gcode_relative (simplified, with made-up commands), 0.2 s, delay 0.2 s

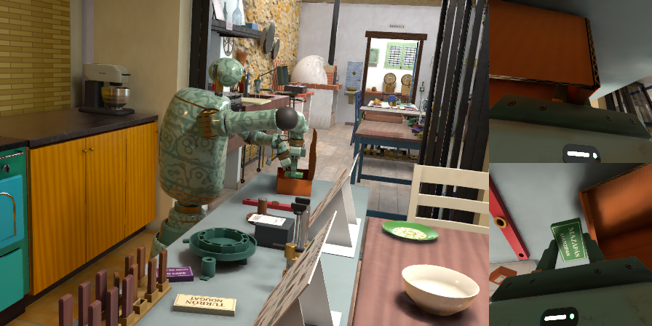R 469 -72 897, 0 -1 -100, 18 98 -1, 48. L 506 204 801, 47 2 -88, 11 99 8, 12. Base. Camera 227 -2148 1372, 1 98 -21, 100 0 7

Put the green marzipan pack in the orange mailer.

T1 G91 G1 X3.0 Y40.1 Z-1.7 A0.0 B-0.2 C2.4 S46.0
T2 G91 G1 X0.0 Y0.0 Z0.0 A0.0 B0.0 C0.0 S9.1
